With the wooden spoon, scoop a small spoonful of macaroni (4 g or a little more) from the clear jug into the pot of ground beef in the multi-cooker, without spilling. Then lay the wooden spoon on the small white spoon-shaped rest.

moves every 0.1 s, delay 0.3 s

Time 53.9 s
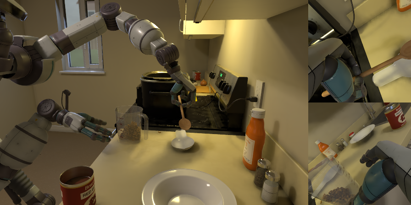C515 R449583449587539531533500406119t521486651i530629654m506630654e333636394 L532569482480598506402480501000t526456634i527432635m509445579e443459553

hold
hold
hold
hold
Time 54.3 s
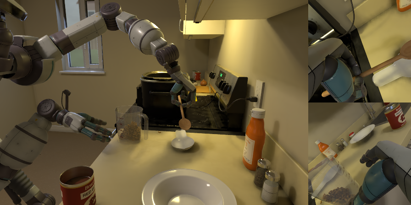C515 R449583449587539531533500406119t521486651i530629654m506630654e333636394 L532569482480598506402480501000t526456634i527432635m509445579e443459553

hold
hold
hold
hold
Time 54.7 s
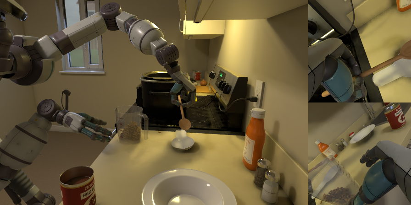C515 R449583449587539531533500406119t521486651i530629654m506630654e333636394 L532569482480598506402480501000t526456634i527432635m509445579e443459553

hold
hold
Lt502484493
hold
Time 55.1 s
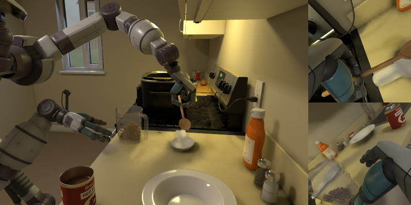C515 R449583449587539531533500406119t521486651i530629654m506630654e333636394 L532569482480598506402480501000t526456634i527432635m509445579e443459553

hold
hold
hold
hold
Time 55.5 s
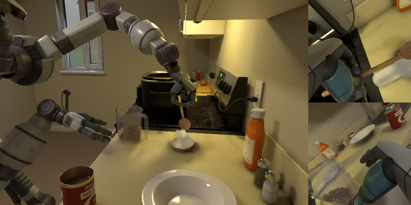C515 R449583449587539531533500406119t521486651i530629654m506630654e333636394 L532569482480598506402480501000t526456634i527432635m509445579e443459553

hold
hold
hold
hold
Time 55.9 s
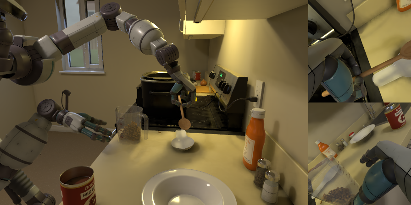C515 R449583449587539531533500406119t521486651i530629654m506630654e333636394 L532569482480598506402480501000t526456634i527432635m509445579e443459553

hold
hold
hold
hold
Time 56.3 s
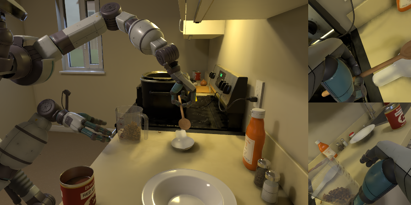C515 R449583449587539531533500406119t521486651i530629654m506630654e333636394 L532569482480598506402480501000t526456634i527432635m509445579e443459553

hold
hold
hold
hold
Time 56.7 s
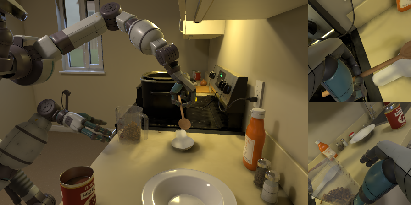C515 R449583449587539531533500406119t521486651i530629654m506630654e333636394 L532569482480598506402480501000t526456634i527432635m509445579e443459553

hold
hold
hold
hold
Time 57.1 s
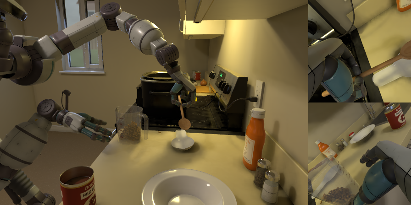C515 R449583449587539531533500406119t521486651i530629654m506630654e333636394 L532569482480598506402480501000t526456634i527432635m509445579e443459553

hold
L500507501499501499500e502510508
L500516502e504521516
L499525505498501499500e506532522
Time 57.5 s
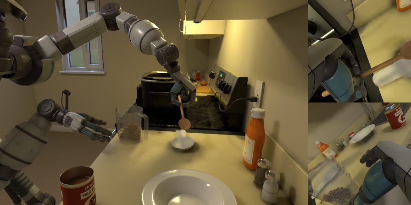C515 R449583449587539531533500406119t521486651i530629654m506630654e333636394 L532569482480598506402480501000t526456634i527432635m509445579e443459553

L500529506498502498500e505537525
L500531507498502497500e504541526
L499529505499501497500t501484493e503542524
L499523504499501498500e502535518
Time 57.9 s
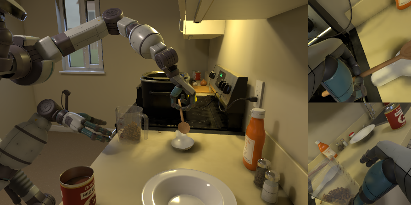C515 R449583449587539531533500406119t521486651i530629654m506630654e332636394 L532576483482598504402482503000t526456634i527432635m509445579e445471561

L499519503e502528512
L500515501e502523508
L500514501e502518505
L500515501e502515503
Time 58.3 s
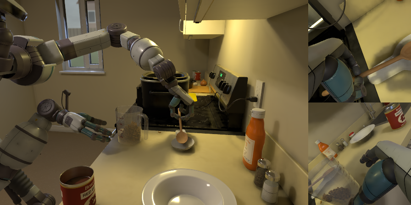C515 R449584449587539531533500406119t521486651i530629654m506630654e333636394 L532588485485599503401485506000t525456634i527432635m509445579e446487569

L500513501e501514504
L499514501
L501509501
L500508501
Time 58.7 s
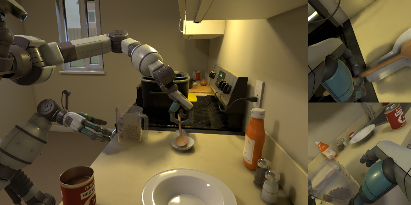C515 R449584449587539531533500406119t521486651i530629654m506630654e332637394 L532594486485599503401485506000t525456633i527432635m509445579e447494571

L499506502
hold
hold
hold
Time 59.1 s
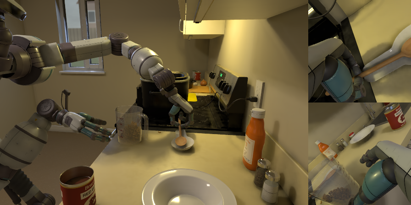C515 R448583449587538531533500406119t521486651i530629654m506630654e332636394 L532596485486599503401486506000t524456633i527432635m509445579e447496571

hold
hold
hold
hold
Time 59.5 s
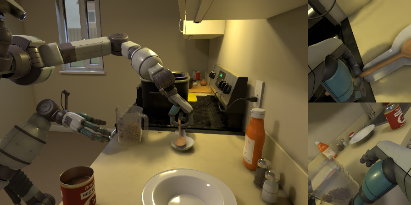C515 R448583449587538531533500406119t521486651i530629654m506630654e332636394 L532596485486599503401486506000t524456633i527432635m509445579e447496571

hold
hold
hold
hold
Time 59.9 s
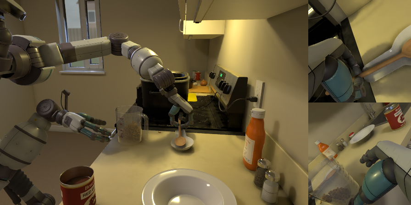C515 R448583449587538531533500406119t522486651i530629654m506630654e332636394 L532596485486599502401486506000t524456633i527432635m509445579e447496571

hold
hold
hold
hold
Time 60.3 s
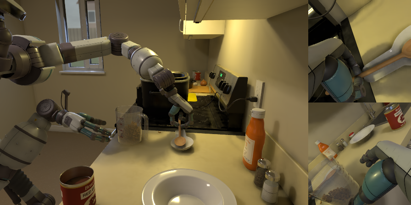C515 R448583449587538531533500406119t522486651i530629654m506630654e332636394 L532596485486599503401486506000t524456633i527432635m509445579e447496571

hold
hold
hold
hold
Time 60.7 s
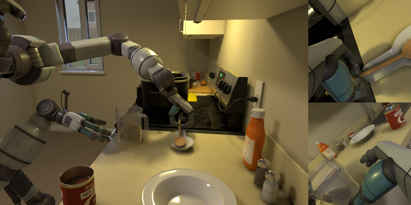C515 R448583449587538531533500406119t521486651i530629654m506630654e332636394 L532596485486599503401486506000t524456633i527432635m509445579e447496571

hold
hold
hold
hold
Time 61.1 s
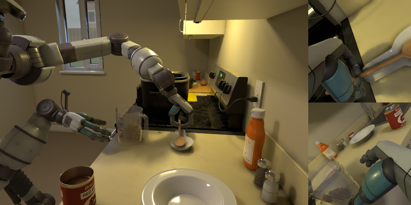C515 R448583449587538531533500406119t521486651i530629654m506630654e332636394 L532596485486599503401486506000t524456633i527432635m509445579e447496571

hold
hold
hold
hold
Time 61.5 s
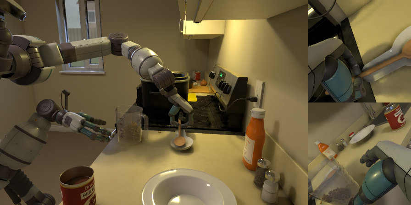C515 R448583449587538531533500406119t522486651i530629654m506630654e332636394 L532596485486599503401486506000t524456633i527432635m509445579e447496571

hold
hold
hold
hold
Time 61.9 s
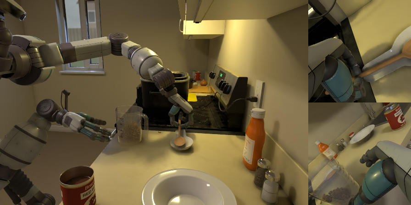C515 R448583449587538531533500406119t521486651i530629654m506630654e332636394 L532596485486599503401486506000t524456633i527432635m509445579e447496571

hold
hold
hold
hold
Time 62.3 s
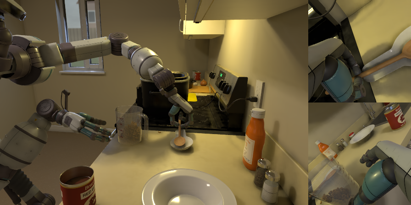C515 R448583449587538531533500406119t522486651i530629654m506630654e332636394 L532596485486599503401486506000t524456633i527432635m509445579e447496571

hold
hold
hold
hold
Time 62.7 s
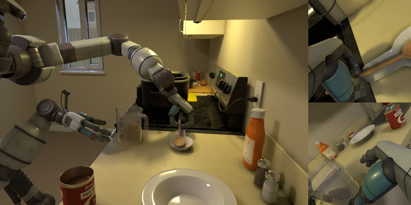C515 R448583449587538531533500406119t522486651i530629654m506630654e332636394 L532596485486599503401486506000t524456633i527432635m509445579e447496571

hold
hold
hold
hold
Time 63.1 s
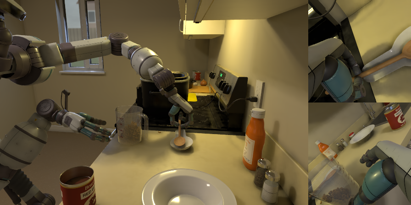C515 R448583449587538531533500406119t522486651i530629654m506630654e332636394 L532596485486599503401486506000t524456633i527432635m509445579e447496571

hold
hold
hold
hold
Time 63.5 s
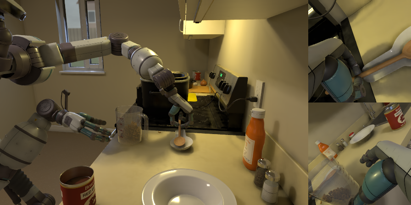C515 R448583449587538531533500406119t522486651i530629654m506630654e332636394 L532596485486599503401486506000t524456633i527432635m509445579e447496571

hold
hold
hold
hold
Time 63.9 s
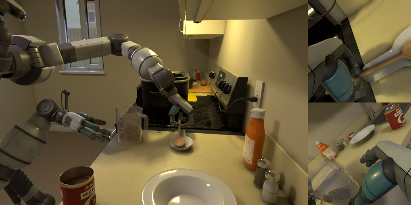C515 R448583449587538531533500406119t522486651i530629654m506630654e332636394 L532596485486599503401486506000t524456633i527432635m509445579e447496571

hold
hold
hold
hold
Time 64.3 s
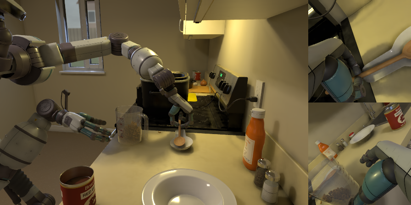C515 R448583449587538531533500406119t522486651i530629654m506630654e332636394 L532596485486599503401486506000t524456633i527432635m509445579e447496571

hold
L500504502505500500500t504486495i504518488
L500502501509500500500t502494498i502509495e506500491
L501500499509500500500t500501500i500500499
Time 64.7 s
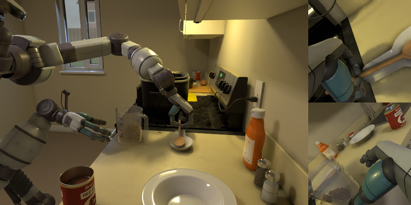C515 R448583449587538531533500406119t522486651i530629654m506630654e332636394 L532596485486599503401486506000t524456633i527432635m509445579e447496571

L500499499507500500500i500499500e506503492
hold
L499500500502500500500t500500499i500499500
Lt500502499i499498499
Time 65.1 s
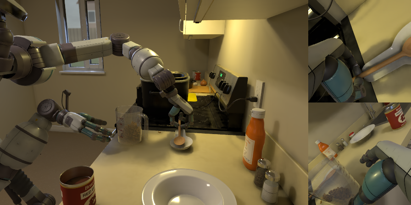C515 R449583449587539531533500406119t522486651i530629654m506630654e333637394 L532597486486598512401485504000t524457634i527431635m509445579e449496568

L501501500t500506500i499493499m500500502
L500493500500498500500t500509500i498490500m500501507
L499483500500496499500t500510502i498489501m500500507
L499472500499495499500t500505500i499493500m500500508
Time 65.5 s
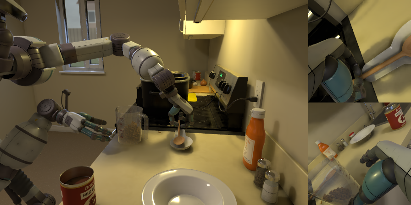C515 R449583449587539531533500406119t521486651i530629654m506630654e333637394 L532596486486598515401485504001t524459633i527429635m509445579e450496567

L498467500499493499500m500500507
L496468499500489498500t500499499e496484500
L492475497500486497500m500500503e498483496
L488487495499484497500m500500502
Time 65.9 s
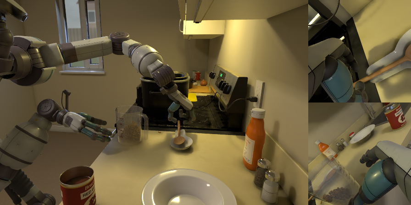C515 R449583449587539531533500406119t521486651i530629654m506630654e333637394 L532587486487598513401487498016t524468634i526417635m509445588e448492568

L484498495499482497500
L483504495500482497500
L483504494500482497500
L483504493499483497500e505497490
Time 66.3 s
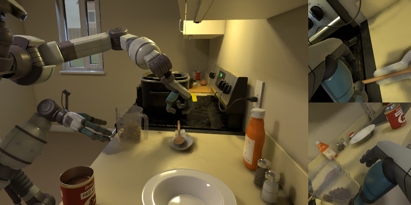C515 R449583449587538531533500406119t521486651i530629654m506630654e332636394 L527578485489599509403491476015t524467633i526417635m509446593e448488567

L483503494499483497500e505496489
L482503494500482497500
L482504495500482497500
L483504494499483497500
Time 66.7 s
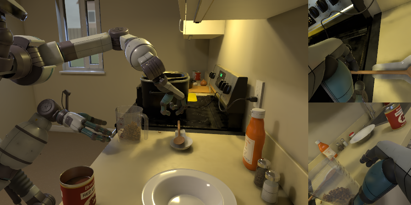C515 R449583449587539531533500406119t522486651i530629654m506630654e332636394 L520580482492600504413495452015t524467633i526417635m509446593e449487563

L484504494499483497500
L483505494500483497500e508501484
L484508494500484498500e508502484
L488517495499488499500e508509487
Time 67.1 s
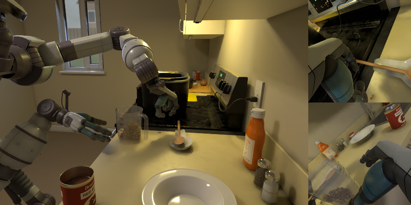C515 R449583449587539531533500406119t522486651i530629654m506630654e332637394 L513581480497600501429498430015t524467633i526417635m509446593e452488559

L493525497499492499500e507513492
L497525500500496500500
L499523500
L500519500
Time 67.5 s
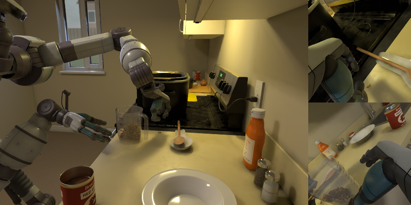C515 R449583449587539531533500406119t522486651i530629654m506630654e333637394 L507587477500600499445500417015t524467633i526417635m509446593e455491554

L500515500
L500509500
hold
hold
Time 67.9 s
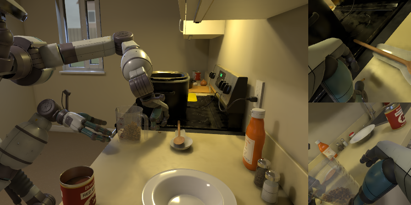C515 R449583449587539531533500406119t522486651i530629654m506630654e333637394 L506596477500600500447500415015t524467633i526417635m509446593e457496553

hold
L500503500
L501507500
L501508500
